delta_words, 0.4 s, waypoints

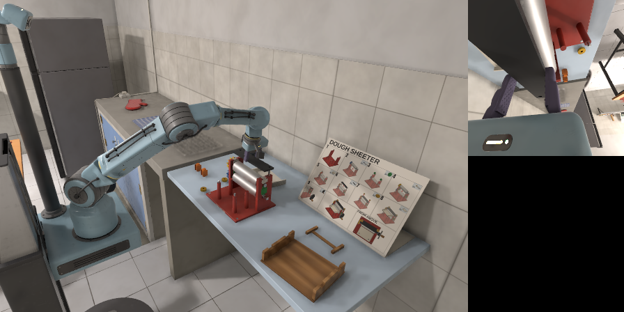R 59 547 1106, -15 97 19, -83 -2 -56, 47. Base. Camera 752, 0 44 90, 100 -1 0

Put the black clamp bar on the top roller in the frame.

R left 1 away 4 tipaway 2 tipright 2 close 9 B500500500
